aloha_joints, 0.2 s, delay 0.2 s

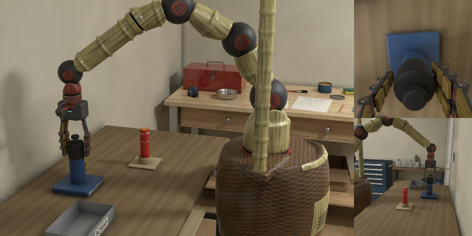R joints -36 29 22 75 -1 54 109, 579 389 995, 0 -1 -100, 95 30 0, 66. Torso joints 254. Camera -572 1493 1628, 52 -79 -31, -83 -55 0
[-0.620, 0.506, 0.387, 1.310, -0.013, 0.940, 1.897, 0.50, 0.254]

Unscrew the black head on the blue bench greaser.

[-0.619, 0.507, 0.388, 1.307, -0.010, 0.941, 2.117, 0.35, 0.254]
